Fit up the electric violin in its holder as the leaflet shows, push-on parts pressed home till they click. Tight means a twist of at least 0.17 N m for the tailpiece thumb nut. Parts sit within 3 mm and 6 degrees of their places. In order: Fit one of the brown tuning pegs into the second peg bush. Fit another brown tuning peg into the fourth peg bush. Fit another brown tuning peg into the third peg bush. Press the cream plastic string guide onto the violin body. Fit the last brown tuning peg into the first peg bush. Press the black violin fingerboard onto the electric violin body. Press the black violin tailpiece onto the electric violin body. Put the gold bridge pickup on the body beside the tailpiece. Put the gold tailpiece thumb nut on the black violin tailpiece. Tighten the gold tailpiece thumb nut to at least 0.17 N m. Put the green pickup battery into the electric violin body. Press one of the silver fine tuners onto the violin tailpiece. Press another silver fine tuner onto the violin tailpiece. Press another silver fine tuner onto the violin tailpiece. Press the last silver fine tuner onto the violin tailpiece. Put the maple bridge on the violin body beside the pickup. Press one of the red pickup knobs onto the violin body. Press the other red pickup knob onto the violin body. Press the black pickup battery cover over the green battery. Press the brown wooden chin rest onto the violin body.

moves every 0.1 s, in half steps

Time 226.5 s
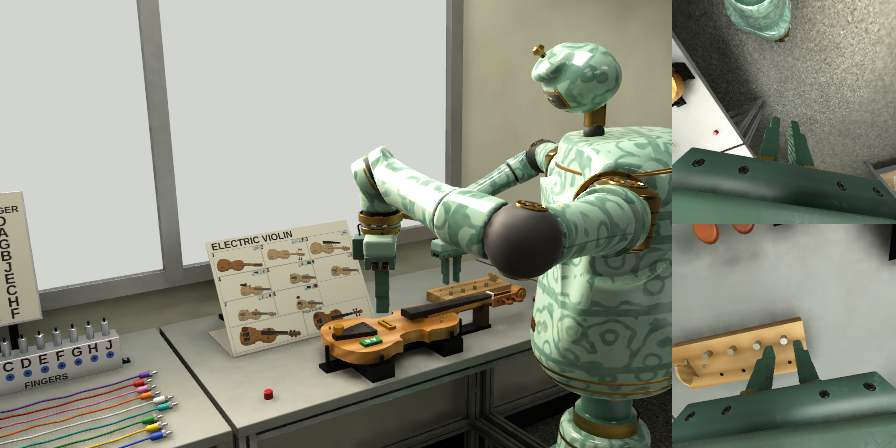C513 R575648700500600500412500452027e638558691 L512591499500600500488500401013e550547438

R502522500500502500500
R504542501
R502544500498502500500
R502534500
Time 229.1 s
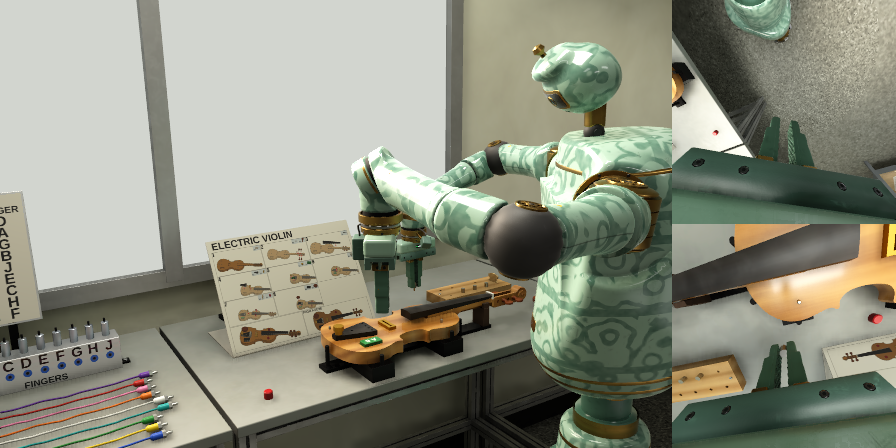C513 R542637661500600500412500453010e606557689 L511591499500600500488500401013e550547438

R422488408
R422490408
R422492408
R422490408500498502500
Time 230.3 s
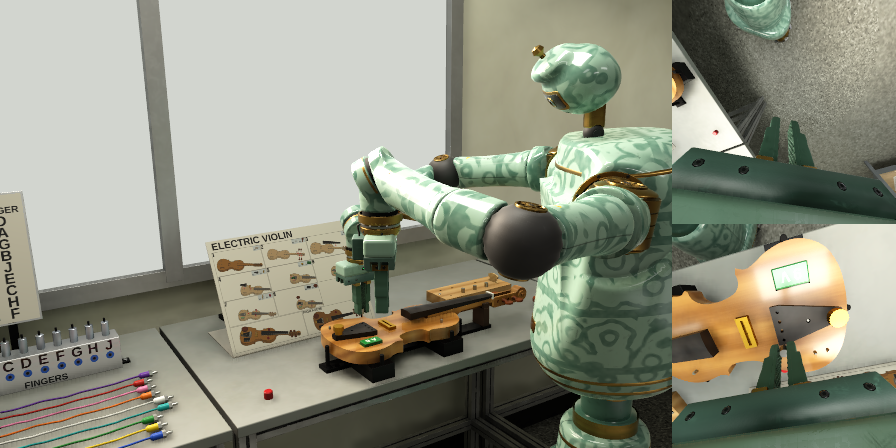C513 R507638619500600500412500452010e564562658 L511591498500600500488500401013e550547438

R502506500
R500502500
hold
hold
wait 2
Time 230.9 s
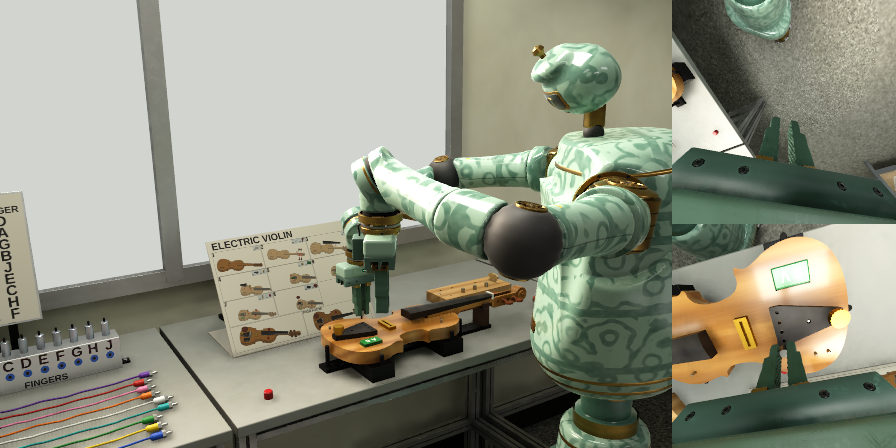C513 R507639619500600500412500452010e564563658 L511591498500600500488500401013e550547438

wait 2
R502502500
R502504500498500500500
R502508498498502500500
R502510498
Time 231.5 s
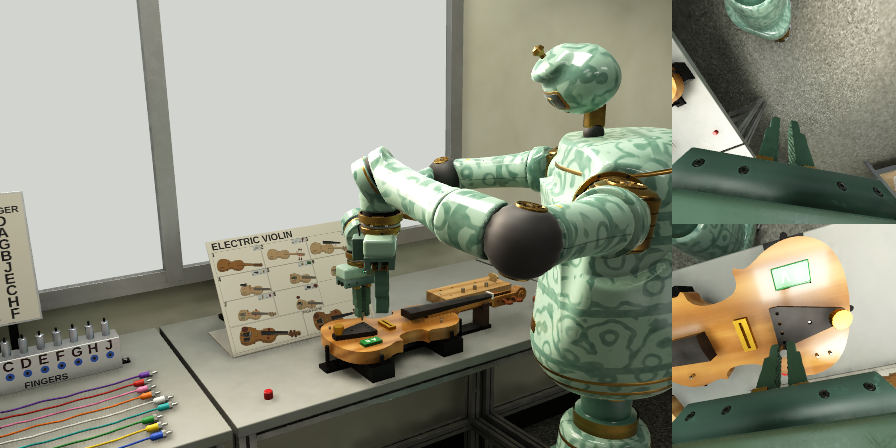C513 R507640619500600499412500453010e564563658 L511591499500600500488500401013e550547438

R500512498
R500510500
R502510500
R502510500
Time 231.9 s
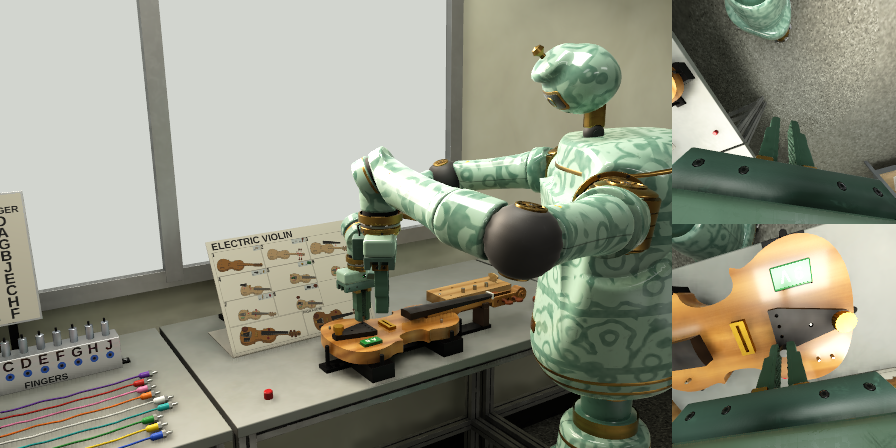C513 R507643619500600499412499453010e564565658 L511591498500600500488500401013e550547438

R502510500
R502512500
R500512500
R502512500
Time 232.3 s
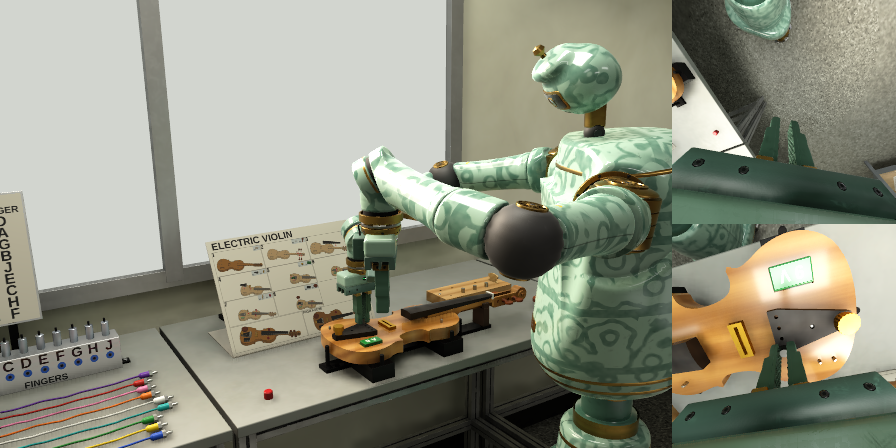C513 R507644619500600499412499453010e564566657 L512591498500600500488500401013e550547438

R502514500
hold
R502510500
R502506500
R502504500
hold
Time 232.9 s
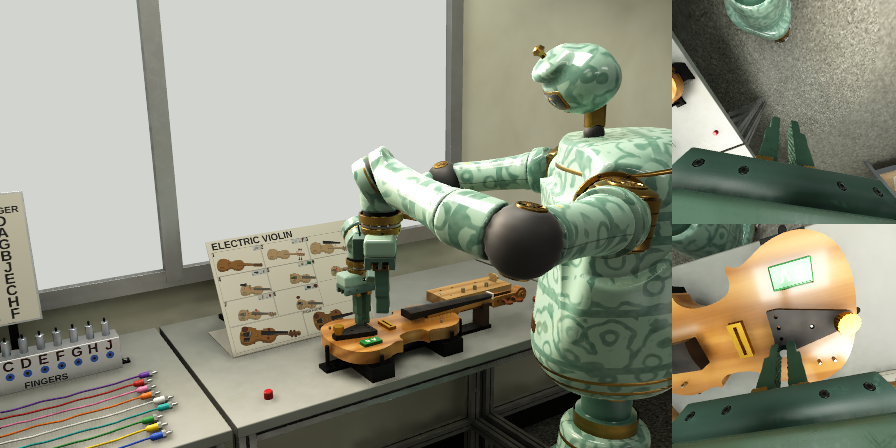C513 R507644619500600499412499453010e564566657 L511591498500600500488500401013e550547438

hold
R502496500
R502492500
R502490500500500502500
hold
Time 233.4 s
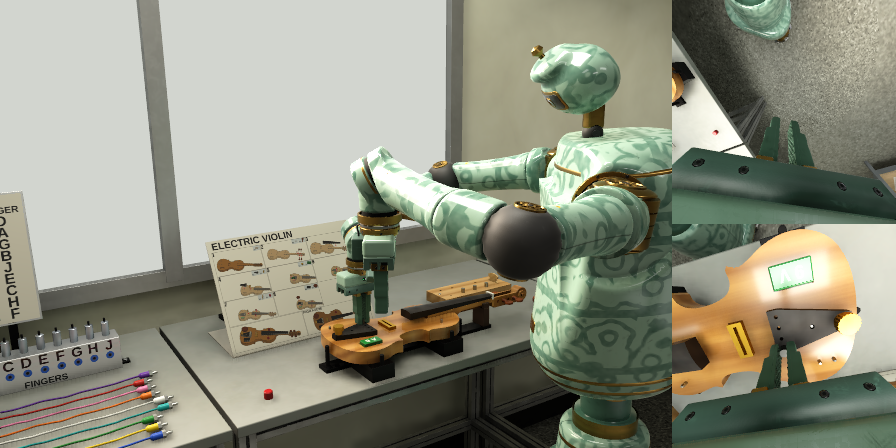C513 R507644619499600499412499453010e564566658 L511591499500600500488500401013e550547438

hold
R500492500
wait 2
R500496500
R500500500
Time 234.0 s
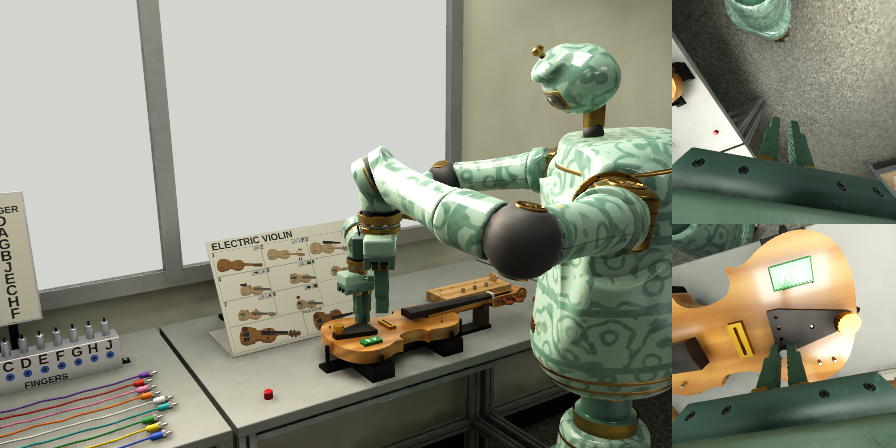C513 R507644619499600499412499453010e564566658 L511591499500600500488500401013e550547438

R500500500
R500498500500500500510
R500498500500500500506
hold
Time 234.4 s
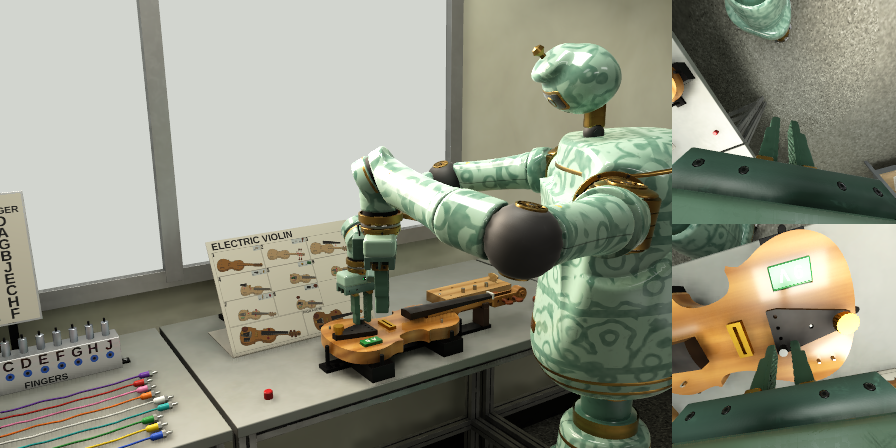C513 R507644619499600499412499453016e564566657 L511591499500600500488500401013e550547438

hold
R504498501
R504478501
R507460505
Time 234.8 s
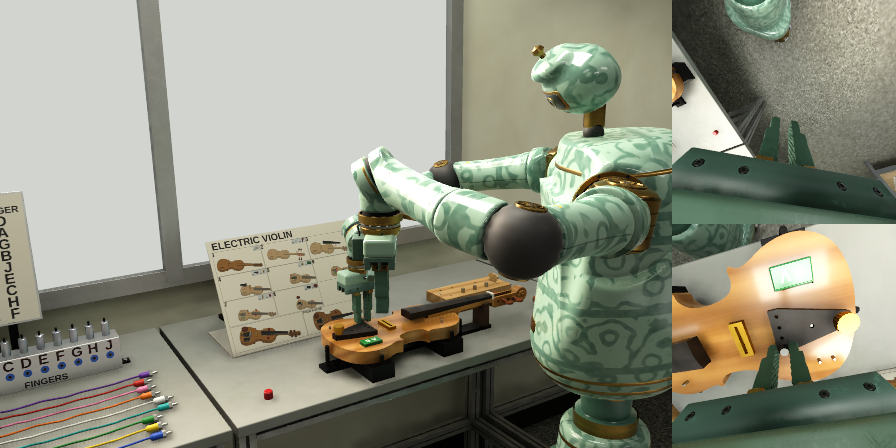C513 R507642619499600499412499453016e564565658 L511591499500600500488500401013e550547438

R523460523
R544470548
R563486569
R575500583500500500511
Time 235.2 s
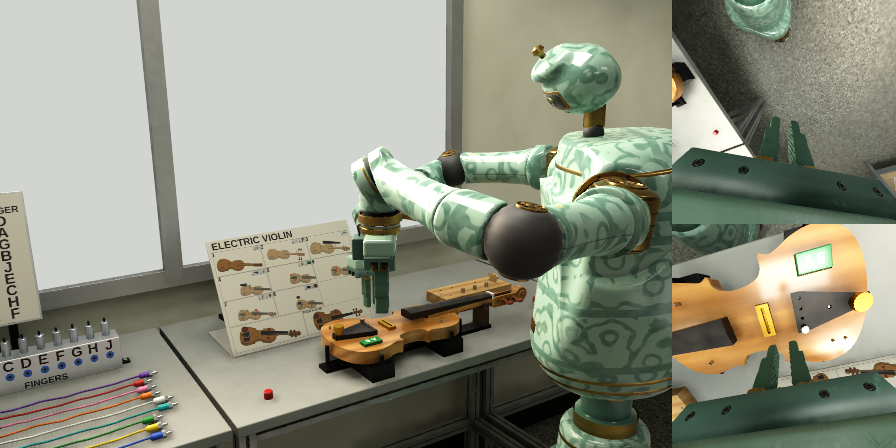C513 R513636626499600499412498453016e573560669 L511591498500600500488500401013e550547438

R581506588
R582508590
R582508590500498498500
R584508592
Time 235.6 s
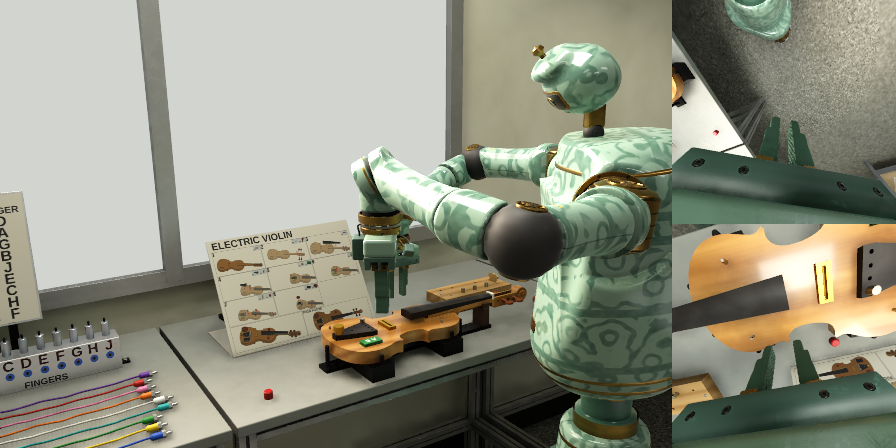C513 R532638647498600499412498452027e592559683 L511591498500600500488500401013e550547438

R584508590
R584508590
R582508590
R582508590
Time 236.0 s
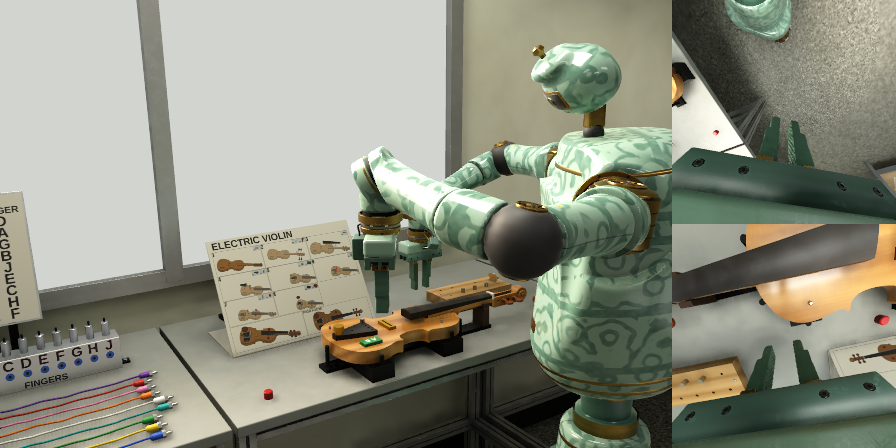C513 R550639667498600499412498452027e614558690 L511591499500600500488500401013e550547438

R582510590
R582508590
R582508590
R581510588502500498500
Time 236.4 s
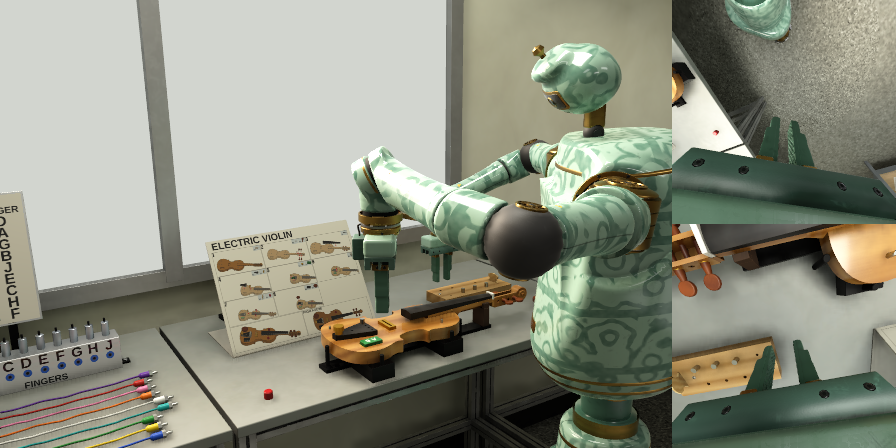C513 R568641686498600499412498452027e635558691 L512591499500600500488500401013e550547438

R575510583
R568512576
R554516562500500498500
R540520546
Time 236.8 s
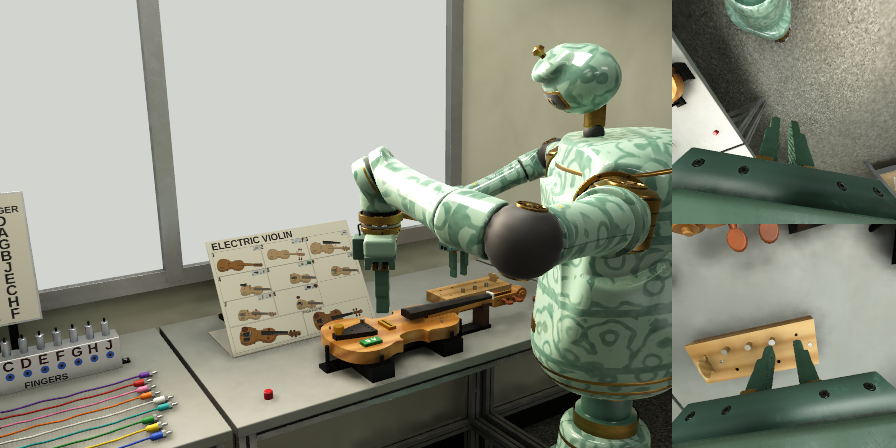C513 R582644702499600500412499452027e646557690 L512591499500600500488500401013e550547438

R523520525
R509518509
R502514500
R500508500
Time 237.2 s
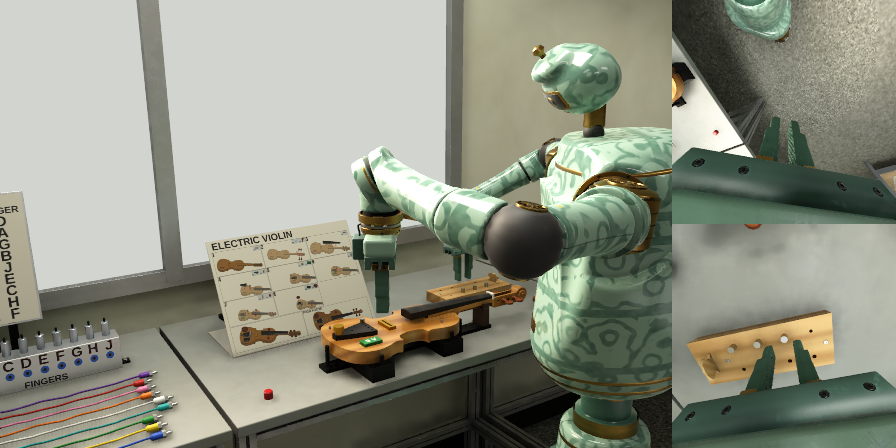C513 R585649706500600500412500452027e645557690 L511591499500600500488500401013e550547438

hold
hold
hold
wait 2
R501520496
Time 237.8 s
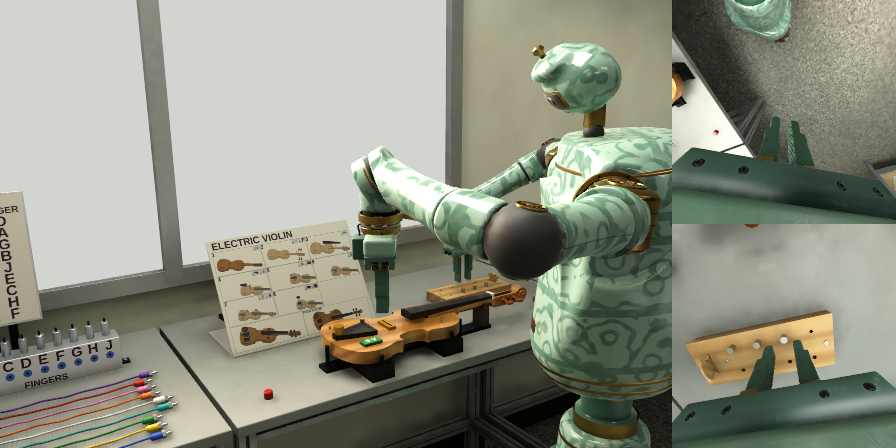C513 R585649706500600500412500452027e645557690 L511591499500600500488500401013e550547438

R501540496500502502500
R500542498
R502532498
R502516498
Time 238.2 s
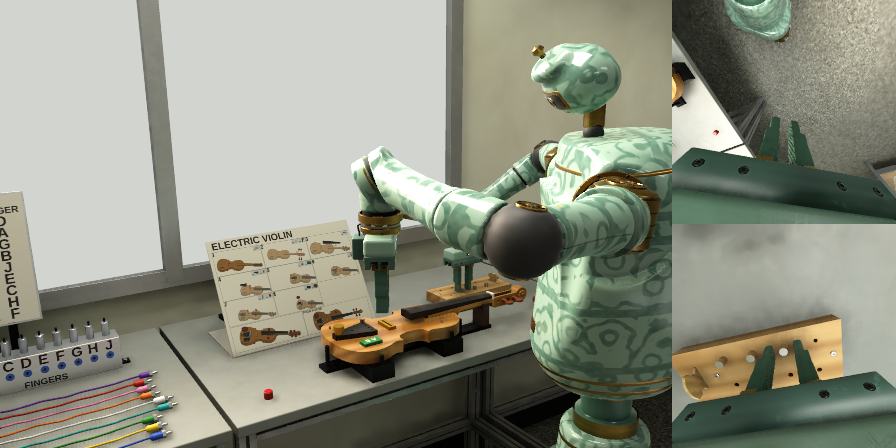C513 R585658705499600500412499453027e641558690 L511591499500600500488500401013e550547438

hold
R500500500
R500500500500500500473
hold
hold
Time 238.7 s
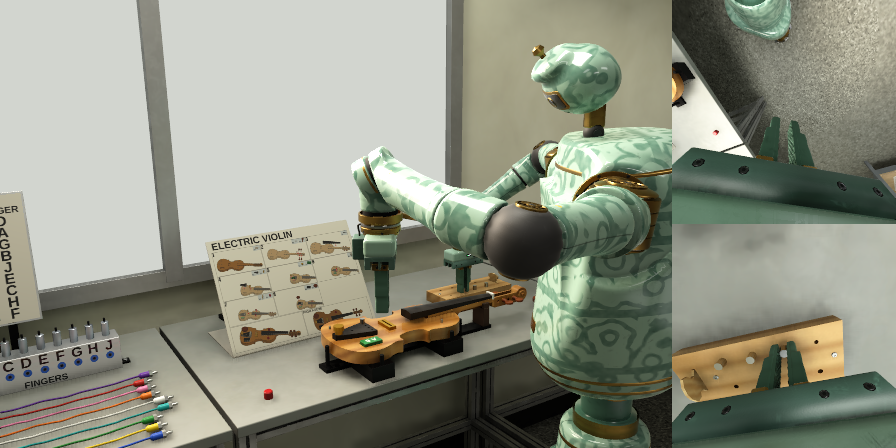C513 R585658705499600500412499453010e641558691 L511591499500600500488500401013e550547438

hold
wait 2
R500484500
R500466500
R497452495
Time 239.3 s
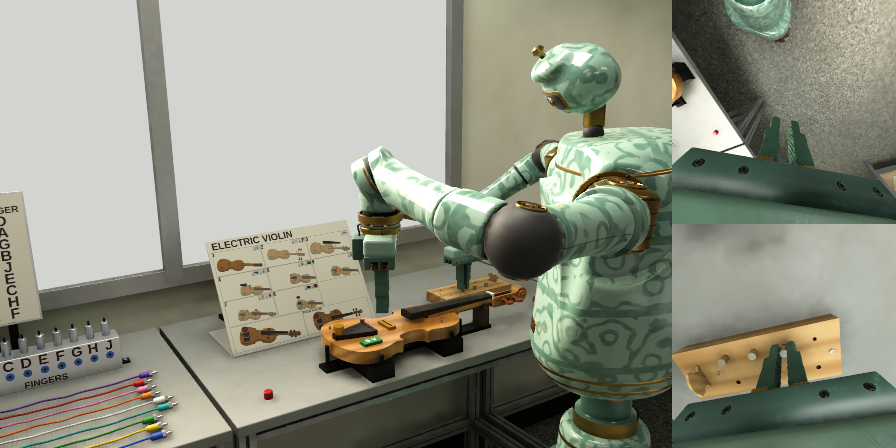C513 R585654705499600500412499453010e643558690 L511591499500600500488500401013e550547438

R488448486
R465452461
R443460433
R429468417
